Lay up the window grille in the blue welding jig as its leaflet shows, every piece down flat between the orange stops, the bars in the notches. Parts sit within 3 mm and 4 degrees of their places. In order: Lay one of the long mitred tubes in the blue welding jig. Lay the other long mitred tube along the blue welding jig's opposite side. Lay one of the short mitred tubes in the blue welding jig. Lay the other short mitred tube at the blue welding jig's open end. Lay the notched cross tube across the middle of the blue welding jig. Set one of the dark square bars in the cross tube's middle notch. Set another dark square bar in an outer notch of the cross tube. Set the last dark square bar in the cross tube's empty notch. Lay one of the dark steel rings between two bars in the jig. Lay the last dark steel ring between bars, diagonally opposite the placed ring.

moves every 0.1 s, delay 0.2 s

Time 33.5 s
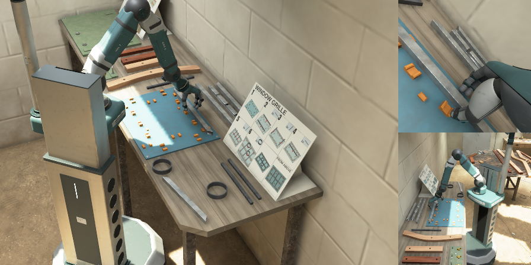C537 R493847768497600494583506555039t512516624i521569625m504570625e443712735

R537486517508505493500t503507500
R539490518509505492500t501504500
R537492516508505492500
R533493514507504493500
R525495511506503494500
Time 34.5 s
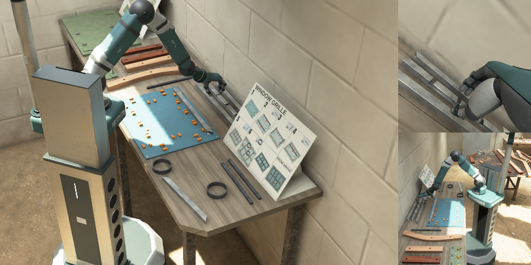C537 R521836781515598513588480543032t515523625i521569625m504570625e447716736

R500502500
R500508500
R500516500
R500523500
R499527500
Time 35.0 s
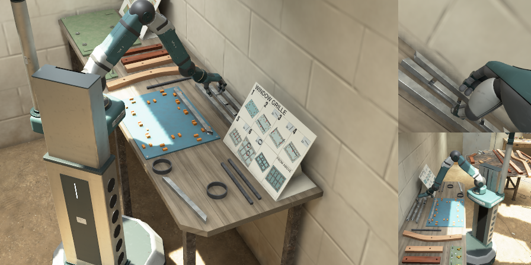C537 R521838781516598514588480543032t515523625i521569625m504570625e448717736

R499524500
R500518500
R500510500
hold
hold
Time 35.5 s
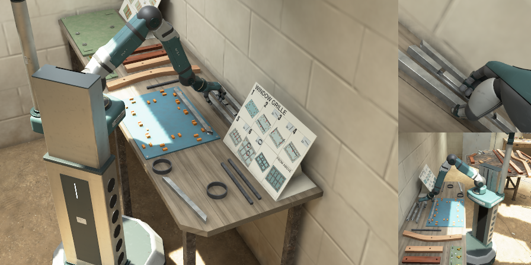C537 R521849782516598514588480543032t515523625i521569625m504570625e454725740

R500500499
hold
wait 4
R500503500
R500507500
R500509500
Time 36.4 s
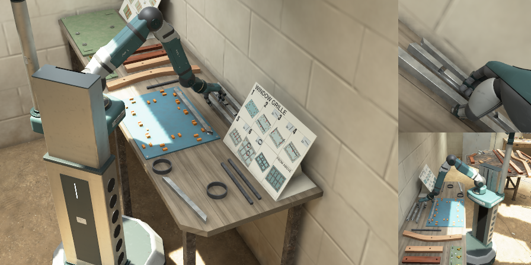C537 R521850781516598514588480543032t515523625i521569625m504570625e455726740

R500508500
hold
hold
hold
Rt500505500i501496500m500495500
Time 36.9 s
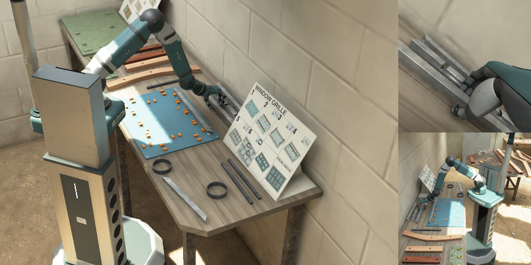C537 R521853781516598514588480543031t515524625i521569625m504570625e456728741

hold
Rt500505500i500495500m500495500
Rt500505500i500501500m500501500
Rt500505500
Ri500503500
Rt500505500
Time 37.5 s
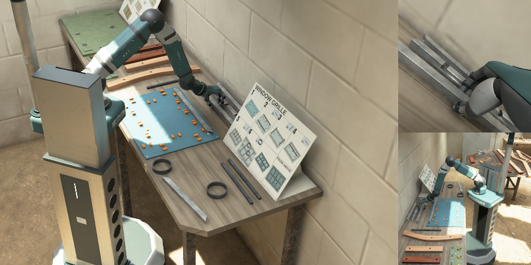C537 R521854781516598514588480543022t515530625i521567625m504567625e456728741

Rt500505500
Rt500503499i500497500m500499500
Rt501510496i500492498m500496499
Rt502518492i499487496m500493497
Rt503524490i499484495m500491497
hold
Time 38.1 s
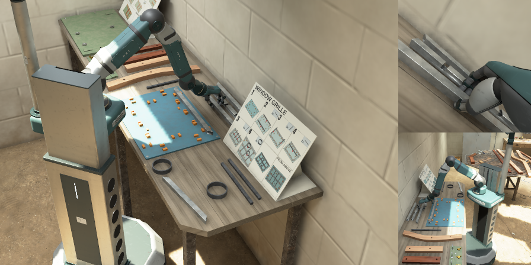C537 R521854781516598514588480543017t515535624i521567625m504567625e456728741

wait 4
R500499500
hold
hold
hold
R500498500
hold
hold
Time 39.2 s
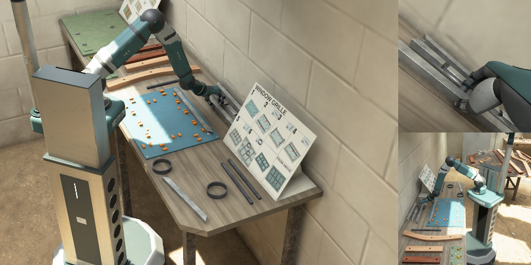C537 R521854781516598514588480543015t515536624i521566625m504566625e456728741

hold
hold
hold
hold
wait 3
R500498500
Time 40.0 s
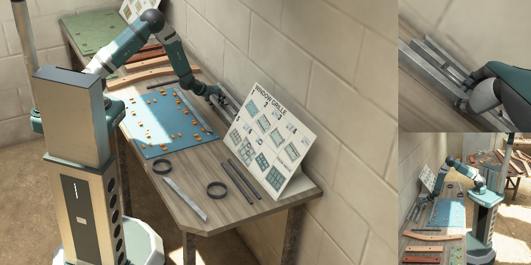C537 R521853782516598514588480543015t515536624i521566625m504566625e456728741

hold
Rt502522490
hold
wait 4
Rt504521491
hold
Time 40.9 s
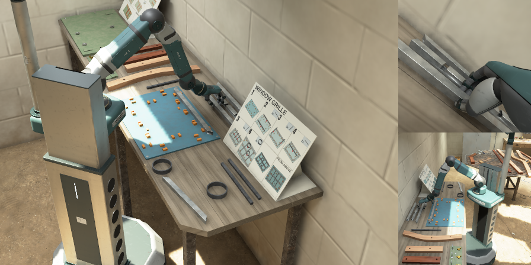C537 R521853782516598514588480543015t515536623i521566625m504566625e456728741

hold
hold
hold
hold
hold
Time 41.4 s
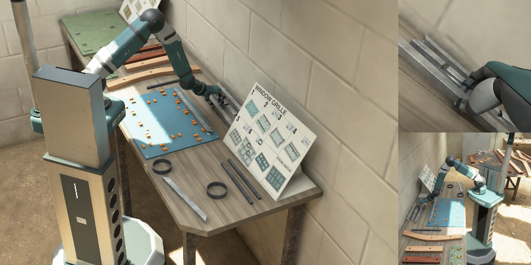C537 R521853782516598514588480543015t517536623i521566625m504565625e456728741

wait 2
R500491499
R499482500
R494474503
R487472507501498500500
R474473516501496500500
